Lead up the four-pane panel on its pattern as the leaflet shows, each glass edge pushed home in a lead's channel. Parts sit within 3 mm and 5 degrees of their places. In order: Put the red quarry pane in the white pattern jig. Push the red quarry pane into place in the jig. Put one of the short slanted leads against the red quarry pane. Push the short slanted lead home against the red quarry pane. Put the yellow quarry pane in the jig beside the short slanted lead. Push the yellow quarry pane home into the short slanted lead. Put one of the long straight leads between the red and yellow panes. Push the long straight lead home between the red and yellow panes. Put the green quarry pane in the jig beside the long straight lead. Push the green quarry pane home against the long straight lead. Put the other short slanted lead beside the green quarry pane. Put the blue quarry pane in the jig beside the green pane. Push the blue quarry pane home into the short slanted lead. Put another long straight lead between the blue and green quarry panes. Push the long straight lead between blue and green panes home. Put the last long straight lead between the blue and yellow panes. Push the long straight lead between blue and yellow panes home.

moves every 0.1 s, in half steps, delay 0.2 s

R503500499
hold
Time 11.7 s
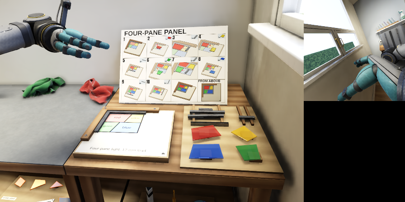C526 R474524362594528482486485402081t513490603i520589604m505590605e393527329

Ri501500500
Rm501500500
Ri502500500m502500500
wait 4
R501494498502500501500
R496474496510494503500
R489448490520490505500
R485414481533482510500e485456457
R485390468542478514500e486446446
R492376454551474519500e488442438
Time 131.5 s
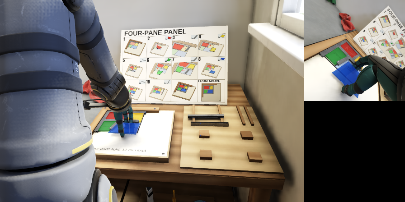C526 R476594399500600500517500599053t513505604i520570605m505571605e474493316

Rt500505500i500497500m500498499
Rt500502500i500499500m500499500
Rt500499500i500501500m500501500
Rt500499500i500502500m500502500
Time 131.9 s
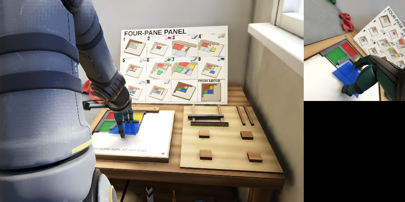C526 R476594399500600500517500599053t513505604i520570605m505571605e474493316

Rt500498500i500502500m500502500
Rt500498500i500503500m500503500
Rt500495500i500506500m500506500
Rt500497500
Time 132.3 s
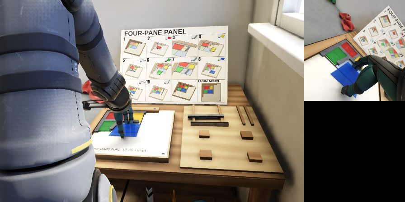C526 R476594399500600500517500599057t513503604i520573605m505573605e474493316

Ri500504500
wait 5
R500496500
R503488499500504500500
R504480497500510500500
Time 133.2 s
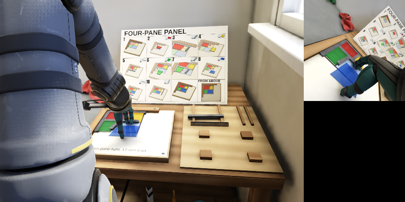C526 R476594399500600500517500599066t513500604i520578605m505579605e474493316

R507480495499522502500
R508484493500532500500
R509488491500540500500
R509492491500542500500
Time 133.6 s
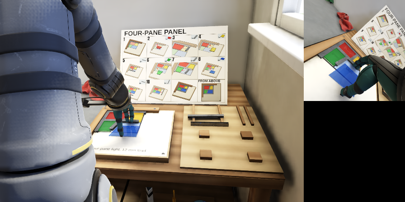C526 R477592398500600500522500598066t513500604i520578605m505579605e474492314

R509496491500538500500
R508498493500532500500
hold
R504498497
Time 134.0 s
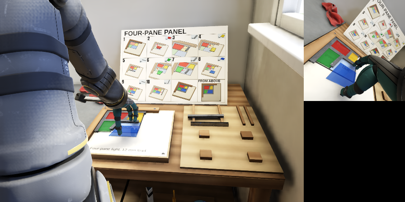C526 R478590397500600500543500590066t513500604i520578605m505579605e471492313

hold
hold
hold
R502500501
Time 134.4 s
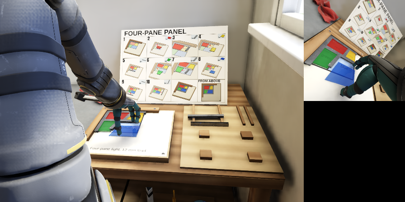C526 R478590396500600500551500586066t513500604i520579605m505579605e470492313

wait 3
R504500496500516500500t500504500i500497500m500497500
R508498493500534500500t500509500i500491500m500492500
R511498487500554500500t500506500i500497500m500495500
R512498484500564500500t500510500i500496500m500496500
R515502483500568500500t500501500i500498500m500498500
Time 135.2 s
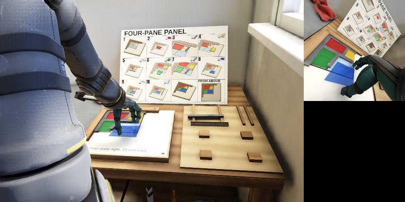C526 R479590396500600500556500583060t513503604i520575605m505576605e470492313

R513504482498566499500t500504500i500495500m500495500
R512508484498558499500t500503500i500495500m500495500
R511512487498548499500i500498500m500498500
R509518491500536500500t501516498i500493500m500493499
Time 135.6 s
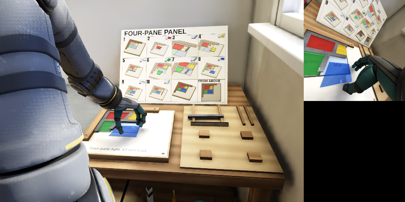C526 R481590393500600500582500557049t513509604i520571605m505571605e467494315

R506522496500524500500t500501500i500498500m500498500
R500518504t500507499i500495499m500495499
R496510513t499493501i500501500m500502501
R494504521500498500500i500502500m500502500
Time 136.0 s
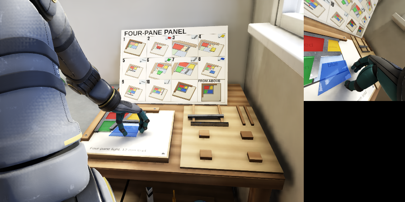C526 R482593391500600500593500536033t513519604i520565605m505565605e464496319

R496500527
R498500526500496500500
R500500522t501498500
R504500520
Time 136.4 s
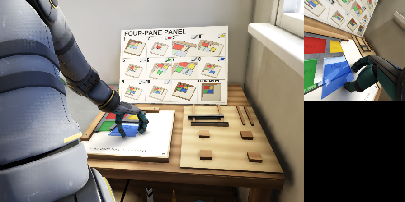C526 R481594394500600500594500535040t512513605i520566605m505566605e463498322

R507500517500498500500
R508500515
R506500514
R502500510
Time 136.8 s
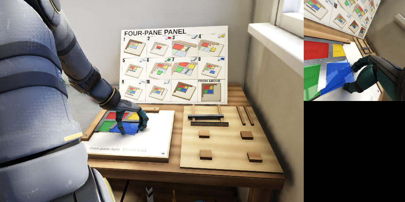C526 R481594397500600500593500536042t512512605i520566605m505567605e463500324

R498500508
R495500506
R494500504
Rt502500499
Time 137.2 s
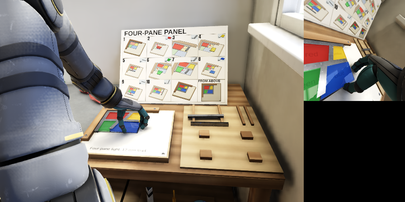C526 R482594399500600500593500536042t512512605i520566605m505567605e463501325

hold
R499502502t503500500
hold
hold
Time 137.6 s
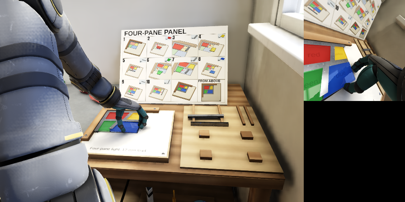C526 R481594400500600500593500536042t512512604i520567605m505567605e463501325

Ri500499500
hold
Rt503500500i501499500
hold
Rt504500500
Ri500498500
Rt504501501
hold
Rt504500501i500500501m500501500
R503498499t504498500i500502500m500502500
R504494497i500502500
R504486496t504497500
R504478496
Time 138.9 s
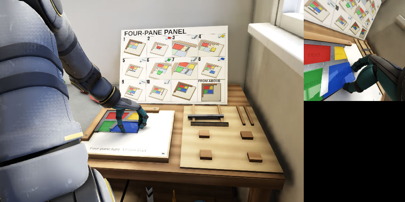C526 R481594399500600500593500536044t513511605i520567606m505568605e463501325

R504476497t499499500
Rt497500500
hold
hold
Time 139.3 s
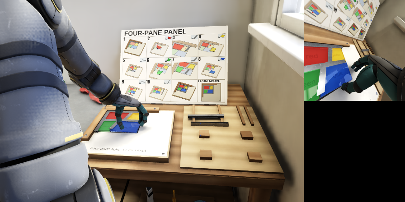C526 R481591399500600500593500536047t516509605i520568605m505569605e464499323

R502498501
hold
R501498503t499503500i500497500m500497500
R495498511t499509500i500491500m500491500
R488500521t500512500i500488500m500488500
R483500525t500512500i500487500m500488500
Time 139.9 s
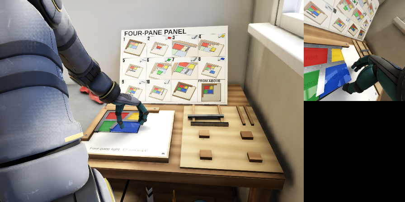C526 R481590399500600500593500536044t513511605i520567605m505567605e464499323

R482500527t500511500i500494500m500493500
R484500523t500504500i500494500m500495500
R487502522t500504500m500497500
R488504519t500504498i499496499m500497499
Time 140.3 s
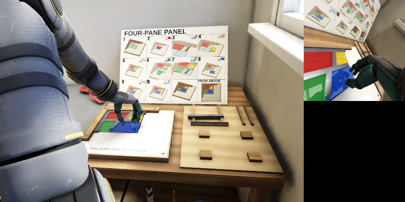C526 R479590403500600499593500536018t513524605i520555606m505555605e463501325

R492504516t501512496i499493498m500494498
R493506514t500501500i499500500m500499500
R495506511i500502501
R496508507
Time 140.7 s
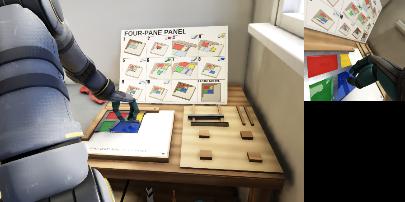C526 R476591406500600500593500536005t513531603i520548604m505550604e462503327

R497508505
R499510502
R500510500
hold
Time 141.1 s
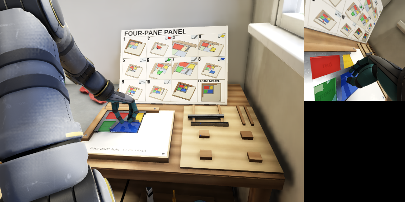C526 R476592407500600500593500536011t513527604i520552606m505551605e461505329

R502506496
R504506487
R508506475
R511506465i500500499
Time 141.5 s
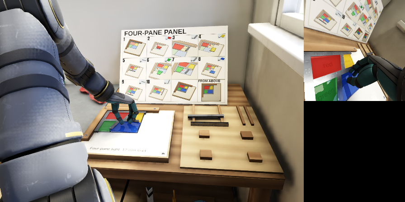C526 R476593407500600500593500536011t513527605i520551606m505551605e461505329

R511502468e511482483
R509500478
R506496487i500501500
R502484496
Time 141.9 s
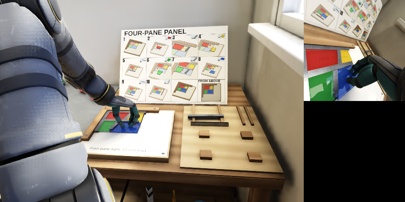C526 R477594402500600500593500536011t513527604i520551605m505551605e461503327

R501472498i500500501
R500472500
hold
hold
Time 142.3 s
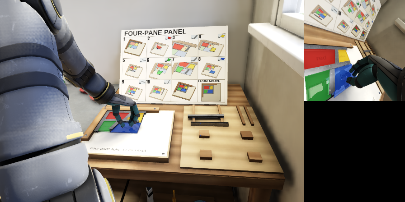C526 R477591401500600500593500536012t513527605i520552605m505551605e463501325

hold
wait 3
R515500487t500497500i500503500m500503500
R528502474t500491500i500509500m500509500
R536510469500502500500t500486500i500514500m500514500
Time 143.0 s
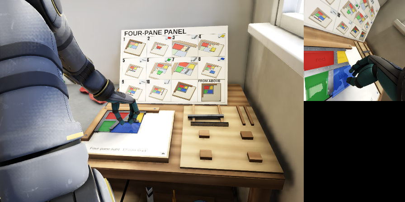C526 R477590401500600500593500536011t513527605i520551606m505551605e463500324

R532518471t500488500i500512500
R523524480
R513524491
R503518499m500501500
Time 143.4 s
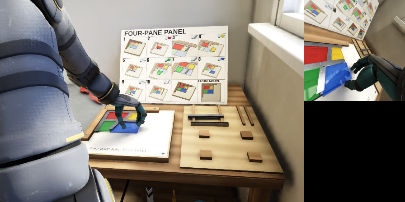C526 R481591397500600500593500536035t513516605i520564606m505563605e465498322

R495510506m500501500
R490502506
R491500505
R496500507
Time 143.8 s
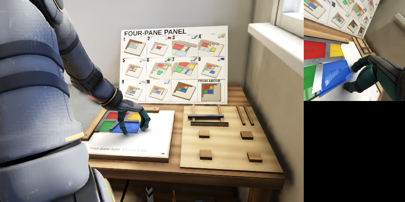C526 R483594397500600500594500535041t513513605i520566606m505566605e464499323

R502500510
R507500512
R505498512
R502498510
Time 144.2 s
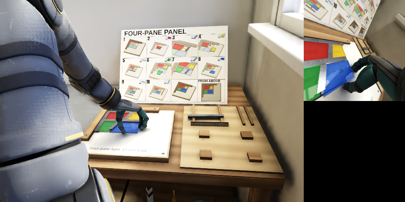C526 R482594398500600500594500535041t513513605i520566606m505566605e464500324

R498500508
R496500504
R496500504
hold
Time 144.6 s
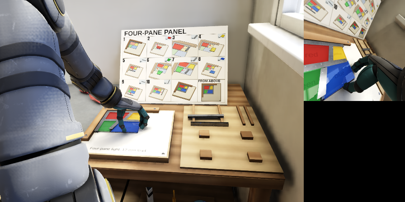C526 R482594399500600500594500535041t513512605i520567606m505566605e464501325

hold
R499500502
Ri501498499
hold
hold
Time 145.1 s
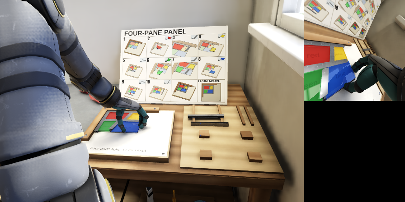C526 R481594400500600500594500535042t512513605i519567606m505566605e463501325

hold
R500500500t502499500m500501500
R502496496t502496499i500501500m500503500
R504490496502498501500
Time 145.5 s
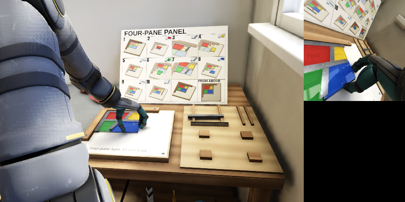C526 R481594400500600500594500535042t512513605i520567605m505566605e463501325

R513470495504494500500t501497500
R523452498507486499500t500499500
R540442504515470496500
R552444508521454495500t499501500
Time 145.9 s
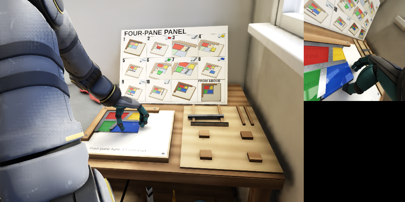C526 R482592399500600501593500537047t514509604i520568605m505569605e464500324

R564454511522438491500
R568462511521430488500
R573472511513426487500
R574478512507426486500
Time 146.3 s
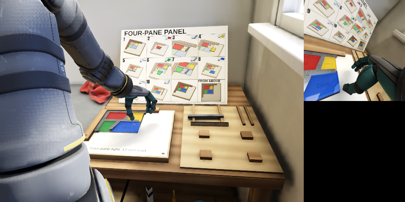C526 R490583401502599512580491560046t513509604i520568605m505569605e469494315

R580484515502426483500
R588486517499426484500e515506519
R602488519497428483500e516518539
R616490524497432483500
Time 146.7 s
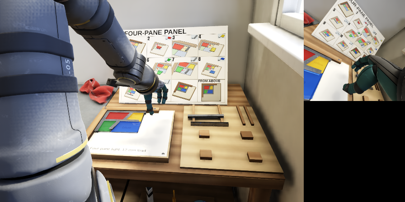C526 R503579404504598518547482586046t513510604i520568605m505569605e474491311

R624498525498450486500
R626506524499468488500
R614516523500486491500
R599522520
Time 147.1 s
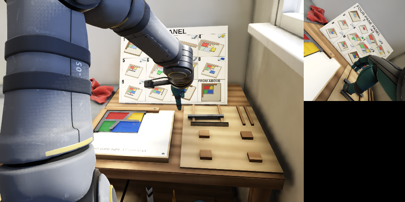C526 R521578408507598518513481597046t513510604i520568605m505569605e477495319

R573528516
R548530510
R526524506
hold
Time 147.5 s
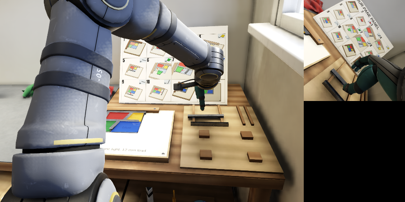C526 R537582411509598518508481598046t513510604i520568605m505569605e484502329

hold
hold
hold
hold
hold
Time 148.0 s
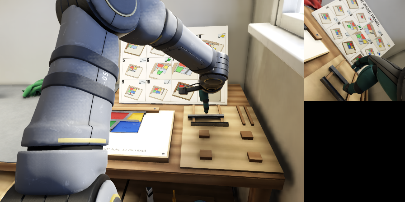C526 R539584412509598519508481598046t513510604i520568605m505569605e486505332

R504506506491500505500t500506500i500494500m500495500
R507516512482500509500t500511500i500490500m500489500
R512530521473500514500t500505500i500498500m500498500
R514540522471500514500t501514498i499494500m500495499
R510546516476502513500t500501500i500497500m500497500
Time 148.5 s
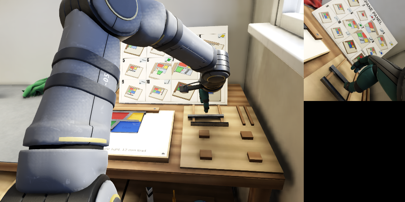C526 R540586413506599513509486599033t513516604i520561605m505563605e486506333

R507548508t500502500
R503540504t500497501i500500501
R502532501t501511498i499495499m500496499
R500518500t500500501i500499500m500498500
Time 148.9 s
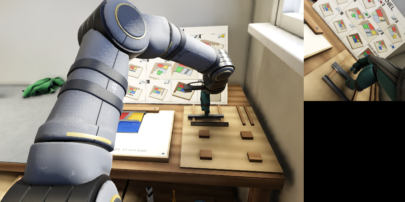C526 R541593415500600500510500600026t513520604i520558605m505559605e488515340

Rt500506499i500496499m500497499
Rt499496501i501502501m500500501
R500500500
Rm500501501
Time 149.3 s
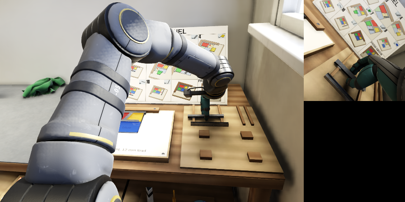C526 R541596415500600500510500599019t513525604i520556605m505557604e489517341

hold
Rt500505500i500494500m500495500
hold
Ri500493500m500494500
Rt500504500i500493500m500494500
Rt500504500m500495500
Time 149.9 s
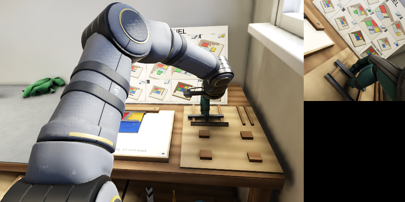C526 R541597415500600500510500599016t513525604i520554606m505554606e489517341

Rt500504500
Rt500502499i499497499m500499499
Rt500506498i499496498m500497498
Rt501509496i498494497m500496497
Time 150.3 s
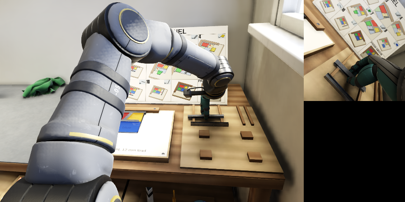C526 R541596415500600500510500599008t513528605i521549606m505549606e489517341

Rt501510497m500496498
Rt501510497i499494498m499495498
hold
hold
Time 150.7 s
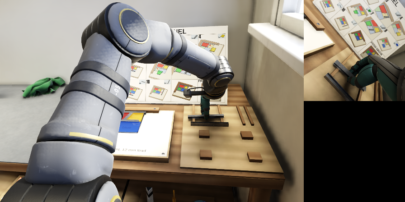C526 R541597415500600500510500599006t513529604i520547605m506548605e489517341

hold
R500494500
R500488500
R495472497503500499500
R487458494511500501500
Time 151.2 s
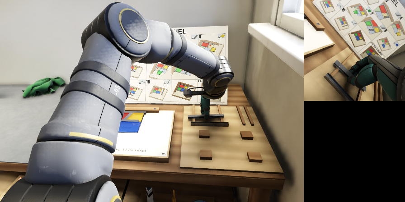C526 R541596415500600500510500599006t512529604i520547605m505548605e489517341

R469446487529500501500
R451444478547500501500
R425448467558500504500
R407454458560502505500e478426422
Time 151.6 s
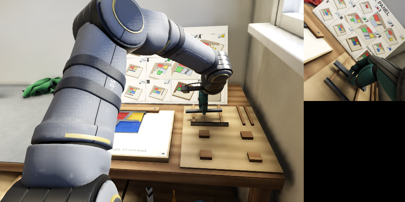C526 R538590414500600510510491599006t512529604i520547605m505548605e487512338

R391462455544502506500
R383470456525502508500
R376478457508502511500
R372486457498500513500
